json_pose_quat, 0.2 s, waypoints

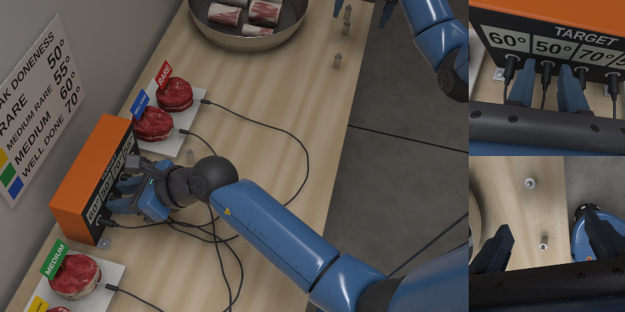R 371 -513 102, 9 -7 -99, -99 -15 -8, 94. L 633 97 59, 79 10 -60, 12 -99 0, 32. Base. Camera 259 463 848, 23 -54 -81, -92 -40 1
{"right": {"position": [0.371, -0.513, 0.102], "rotation": [0.004, -0.755, 0.653, -0.055], "gripper": 0.094}, "left": {"position": [0.633, 0.097, 0.059], "rotation": [0.028, -0.893, -0.053, -0.446], "gripper": 0.032}, "base": [0.000, 0.000, 0.000]}

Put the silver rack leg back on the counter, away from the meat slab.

{"left": {"position": [0.627, 0.095, 0.067], "rotation": [0.025, -0.894, -0.052, -0.444]}, "base": [0.001, 0.000, 0.000]}
